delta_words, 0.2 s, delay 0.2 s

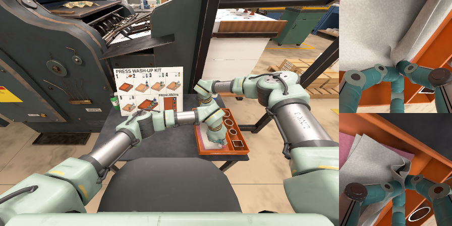R 266 564 475, 40 91 0, 91 -40 3, 4, tips 0 0 141, 10 11 148, -10 11 148. L 265 561 297, 40 91 0, 45 -20 87, 3, tips 0 12 147, 2 -3 141, -12 -4 148. Base. Head 0 48. Camera 600, 0 75 66, 100 0 0

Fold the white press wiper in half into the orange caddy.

R right 1 up 2 open 13t500475507i508499498m491498498 L right 1 up 2 open 17t500510499i520490507m494492499 B500500500 E500500
